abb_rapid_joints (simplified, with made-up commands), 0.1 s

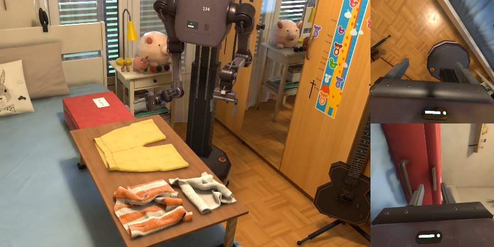R joints -29 -6 -10 51 71 38 -36, 195 -335 680, 73 -67 -14, 10 -9 99, 40. L joints -28 1 -2 126 1 -98 1, 304 219 825, 0 0 -100, 0 -100 0, 110. Torso joints 780. Base. Camera 2079 562 1751, -83 -25 -49, -33 94 6
T_ROB_R: MoveAbsJ [-29.3,-6.4,-9.8,50.8,71.0,37.7,-36.1], v10, fine, tool0;
T_ROB_R: g_MoveTo 40.0;
T_ROB_L: MoveAbsJ [-28.4,1.0,-1.6,125.9,1.3,-97.7,0.7], v10, fine, tool0;
T_ROB_L: g_MoveTo 110.0;
Set_torso [780.2];
Set_base [0.0,0.0,0.0];

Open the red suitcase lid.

T_ROB_R: MoveAbsJ [-24.6,-8.0,-5.1,44.4,72.5,42.8,-33.0], v300, fine, tool0;
T_ROB_R: g_MoveTo 35.0;
T_ROB_L: MoveAbsJ [-28.5,1.0,-1.6,126.0,1.3,-97.6,0.7], v10, fine, tool0;
